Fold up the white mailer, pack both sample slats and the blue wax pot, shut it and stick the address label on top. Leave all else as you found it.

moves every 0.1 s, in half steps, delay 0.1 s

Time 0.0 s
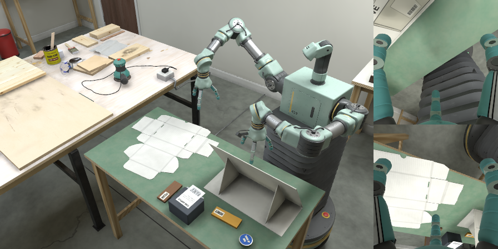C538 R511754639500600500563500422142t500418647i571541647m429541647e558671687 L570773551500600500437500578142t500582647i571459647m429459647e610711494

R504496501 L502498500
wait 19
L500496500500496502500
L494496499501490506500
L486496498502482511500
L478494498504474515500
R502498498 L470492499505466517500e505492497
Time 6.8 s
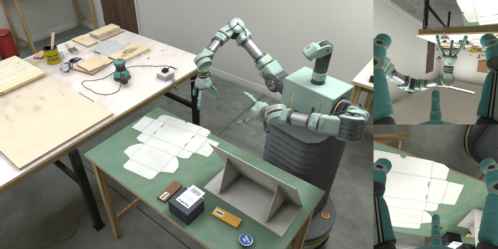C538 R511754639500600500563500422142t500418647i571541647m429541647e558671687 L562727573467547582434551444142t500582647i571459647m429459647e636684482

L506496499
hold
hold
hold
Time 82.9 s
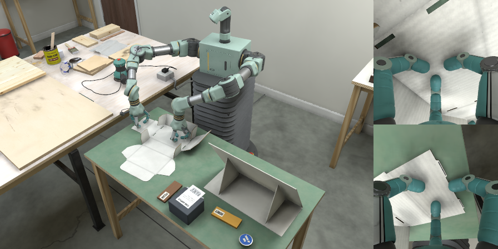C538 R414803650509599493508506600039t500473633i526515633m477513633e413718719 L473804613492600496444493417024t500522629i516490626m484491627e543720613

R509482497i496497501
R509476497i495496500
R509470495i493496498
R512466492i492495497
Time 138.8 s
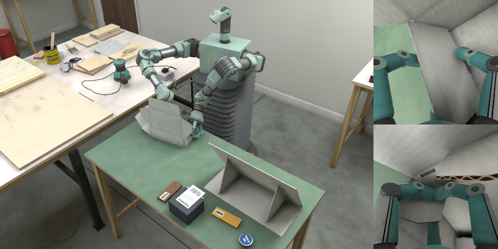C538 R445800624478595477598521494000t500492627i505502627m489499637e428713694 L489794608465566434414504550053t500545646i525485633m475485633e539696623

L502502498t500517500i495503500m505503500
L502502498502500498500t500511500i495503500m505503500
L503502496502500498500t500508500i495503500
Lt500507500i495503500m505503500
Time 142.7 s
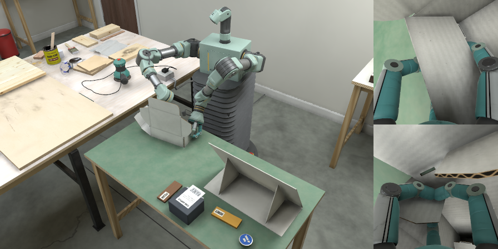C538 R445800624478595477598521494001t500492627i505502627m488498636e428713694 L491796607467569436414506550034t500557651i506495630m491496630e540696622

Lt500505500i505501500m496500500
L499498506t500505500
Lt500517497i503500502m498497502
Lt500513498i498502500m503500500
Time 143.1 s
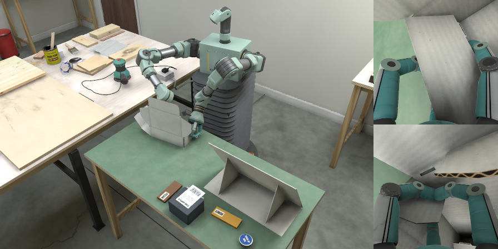C538 R445800624478595477598521494001t500492627i505502627m488498636e428713694 L490795607466569436414505550042t500562651i510494631m487495630e540696622

L499496504t500502500i493505496m508502497
L501490506504500501500t500487502i488508490m513507491
L505482509508500503500m511506492e527492484
L508472514513500504500t500493501i492506494m506505496e547492474
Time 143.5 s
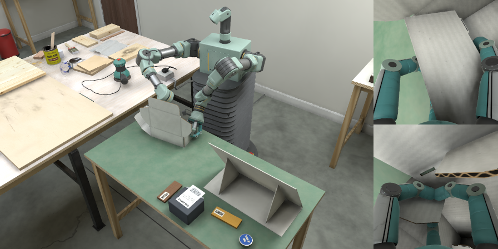C538 R445800624478595477598521494001t500492627i505502627m488498636e428713694 L490795608466569436414505550046t500572650i508494631m490494630e540695622

L508462514515500507500t500501499i495504497m504502498e560488468
L510454510519500507500t500503498i497502499m503501500
L512446502525500510500t500504498i499501500m501500501
L511440496531502511500t500493500i494505495m507503496
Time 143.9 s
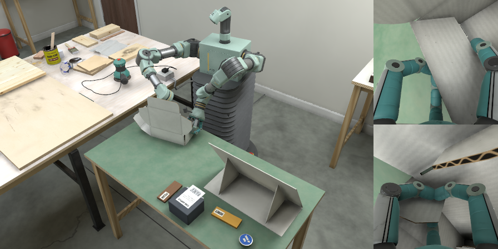C538 R444800624478595477598521494001t500492627i505502627m488498637e428713694 L492790610464573442414498550040t500570649i505496630m492496629e548693617

L510438490537504510500t500482502i487508489m513507490e623488456
L510440479541506511500t500470501i490506486m510504488e629500457
L509444469543506509500t500474499i498499490m504499491e626512461
L513460460538506513500t500522496i524482506m478483506e618530465
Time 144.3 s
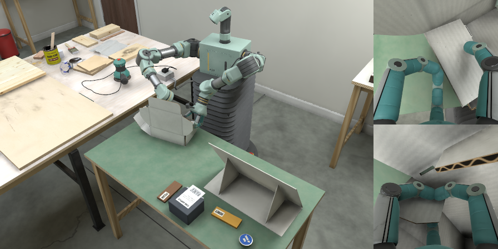C538 R445800624478595477598521494001t500492627i505502627m488497636e428713694 L493781609459581458415483550027t500553650i505501628m493501628e567689611

L512478467t500524497e579532475
L509494481511502506500t500521497m479486509
Lt500504498
Lt500501499
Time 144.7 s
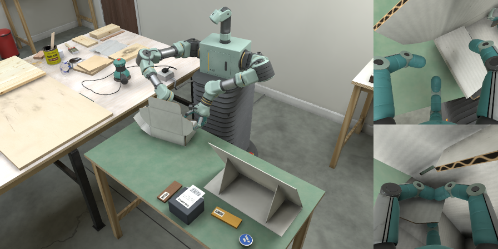C538 R445800624478595477597521494001t500492627i505502627m488497636e428713694 L495776604454584473418470548067t500566647i525486634m475486633e583693606

R500498502500500500500
Lt500498499
Lt500489500
Lt500484500
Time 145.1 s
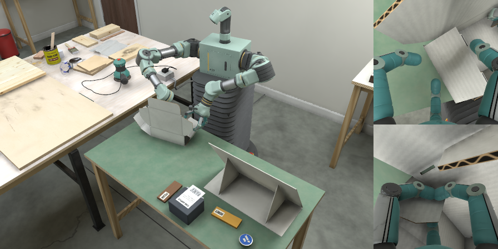C538 R444800624478595476597522494000t500492627i504502627m488498637e428713694 L495776603454584473418470548072t500567647i529484634m471483634e583694606

Lt500485500
Lt500489500
R498514510502502498500 L505498493502500502500t500492500
R498528514504504499500 L514498480505502505500t500491496
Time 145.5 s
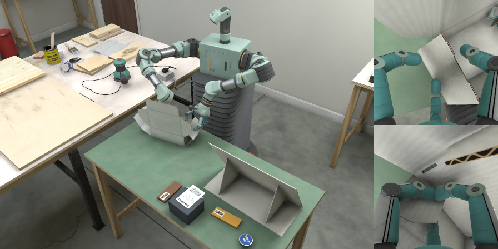C538 R444799624478595477597522494000t500492627i504502627m489498637e428713694 L495776603454584473418470548061t500550647i529484634m471483634e583693606

R495534515507504497500 L516498476507502507500t500499500
L511498482t500504501
R494530511 Lt500501502
Lt500506501
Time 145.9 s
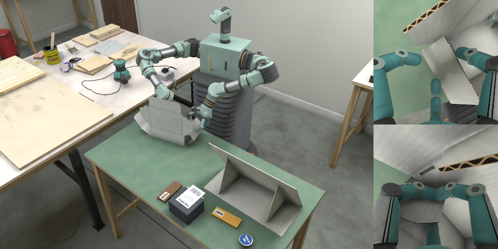C538 R445800625478595477598521494000t500492627i504502627m488497637e427714694 L497776600451584476419466548059t500546646i529484634m471483634e588695605

Lt500507500
L498500502t500508500
Lt500505500
hold
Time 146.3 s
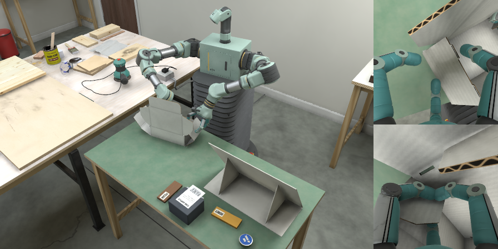C538 R445800625478595477598521494000t500492627i504502627m488497636e427714694 L497776600450583476419466548063t500553647i529484634m471483634e589696605

L497498504t500503500
L495498503t500497500i489506494m511507495
L495498503t500482498i479512487m521512488
Lt500470495i474515481m526515482
Lt500472494i482510488m518510488
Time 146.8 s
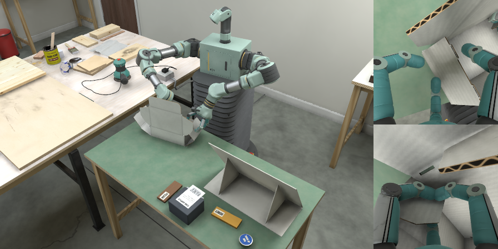C538 R445800625478595477598521494000t500492627i504502627m488497636e427714694 L497776600450583476419466548049t500551647i520488630m480489630e588696605

Lt500481494i491505496m510505495
Lt500513498i521487514m479486513
Lt500509492
Lt500508493
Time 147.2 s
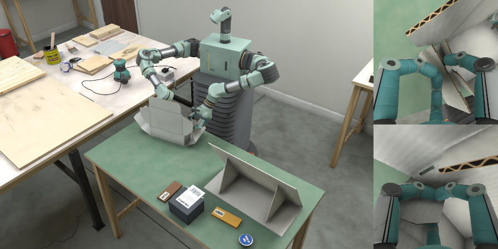C538 R445800625478595477598521494000t500492627i504502627m488497636e427714694 L497776600450583476419466548010t500523641i507498621m492498622e588696605

hold
L500496502502498498500t500500499i505497503m495498503
L508480499505496493500t500504505i506496506m495497506
L521464495508494487500t500503504
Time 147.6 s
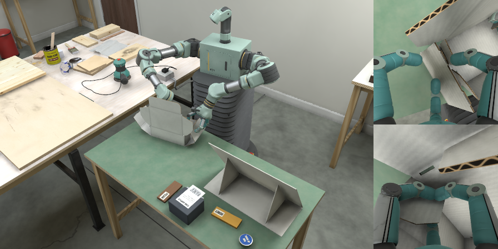C538 R445800625478595477598521494000t500492627i504502627m488497636e427714694 L497776600451584476419466548050t500533634i528484634m472483634e588696605

L547468488510496488500i503498503
L568488481512500488500
L570522482511502494500e568530491
L555548489509502497500t500500499i498501498m501501498e553550485
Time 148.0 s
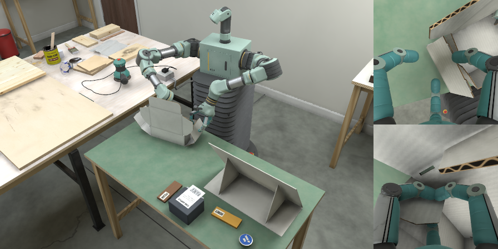C538 R445800625479595477598521494000t500492627i504502627m488497636e427714694 L504772599457588480416469544059t500536638i533481639m467481639e593692607

L524562502
L498562514502500502500t500498498i498501497m502502497
L471546526499498506500t500496499i496503499m504503499
L454528531497498508500t500499500i498501497m502501497
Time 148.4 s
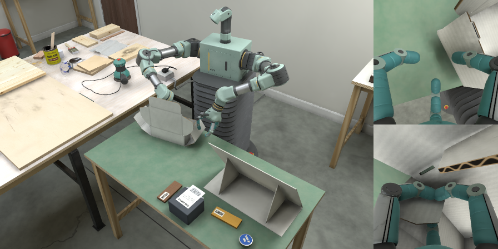C538 R445800625478595477598521494000t500492627i504502627m488497636e427714694 L510780598457589483416468544056t500536637i531482637m469482637e599699604

L444508531492496509500t500497499i497502499m503501499
L442496531490496510500t500494498i490506495m510505495
L444490531490494510500t500487494i483510491m517510491
L446490529490494510500t500488494i484509490m516510490
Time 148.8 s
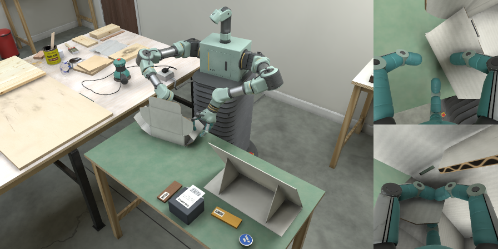C538 R445800625478595477598521494000t500492627i504502627m488497636e427714694 L502784603453586480417465543046t500531635i527485635m473484635e592703603

L451494526490494509500t500507501i508495502m492496502
L454498523489496506500t500513503
L457504523487496504500m484491507e442504504
L459512524487496504500t500504500m483494506e442508504
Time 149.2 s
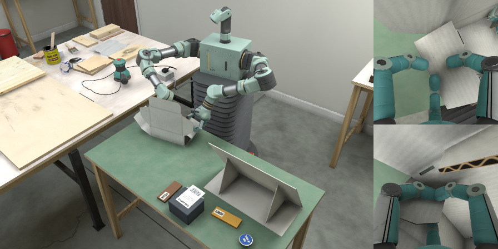C538 R445800625478595477598521494000t500492627i504502627m488497636e427714694 L494781606449582473417463543035t500530634i522487632m485487629e584704603

L468518519t500499500m481495507
L480520511495496503500m478496507
Lm474497508
Lm472498509
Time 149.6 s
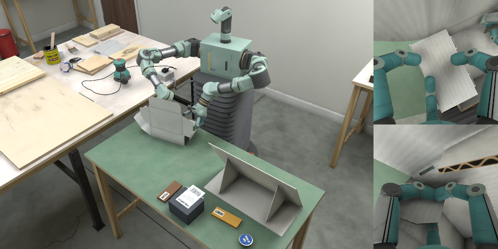C538 R445800625478595477598521494001t500492627i504502627m488497636e427714694 L490780609450580468417465544044t500533634i529483634m486480629e577702604

L493526503m469498509
L493526505m468499509
Lm466500508
Lm464500508
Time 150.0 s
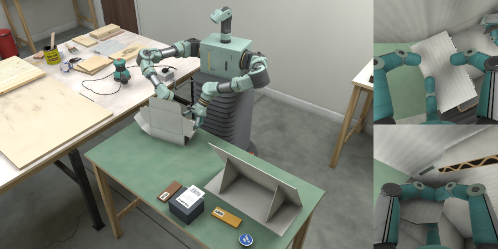C538 R445800625478595477598521494001t500492627i504502627m488497636e427714694 L490780609450581468417466544046t500533634i529483634m484479631e577702604

Lm463501507
Lm462501506
Lm461502505
Lm461502504
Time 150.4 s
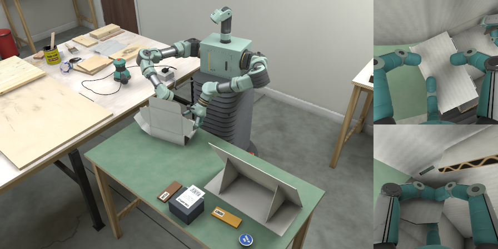C538 R445800625478595477598521494001t500492627i504502627m488497636e427714694 L489780608450581468417466544047t500533634i529483634m480479634e577701604

Lm461501503
Lm461501502
Lm461501501
Lm462500500
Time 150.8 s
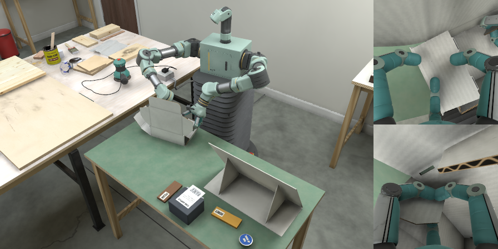C538 R445800625478595477598521494000t500492627i504502627m488497636e427714694 L489780608450580468417466544048t500533634i529483634m474484635e577702604

hold
R494526509
L501520506t500503504i507496509m458489505
L504504503502498502500t500509509m458487506
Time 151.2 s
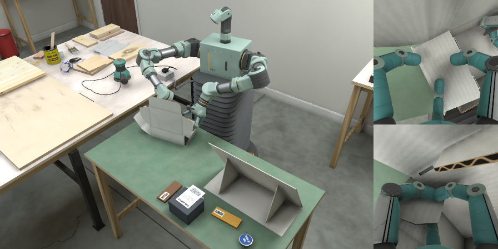C538 R445801625478595477598521494001t500492627i504502627m488497636e427714694 L489780608449580469417465544050t500533634i529483634m468489634e577702604

L506490499i506497508m460487507
L507478497504500503500t500505505m463487505
L512472492504500503500t500502503i502499503m467487503
L521466485507500505500t500503503i503498503m471486501
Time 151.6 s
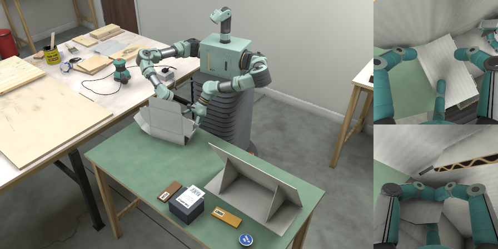C538 R445801625478595477598521494001t500492627i504502627m488497636e427714694 L489776608449580470417464543070t500541643i536479643m456488642e580700604

L534464479510502510500m479488501
L547468472515502517500i502499502m491492501e600510495
L559480463518504523500t500501501m504497502e618530496
L568506459522504528500m522502503
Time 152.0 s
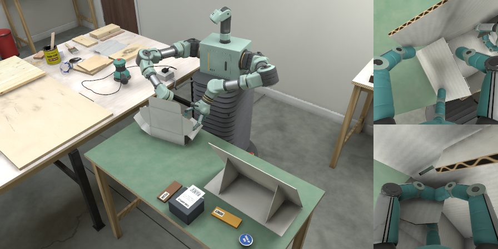C538 R445801625478595477598521494001t500492627i504502627m488497636e427714694 L494771605445580475420457542093t500544646i539478646m429474645e590699604

L565536462523504530500m526505501
L549560474520502528500m524504500
L531574485514502523500m514502499
L515582492511500520500
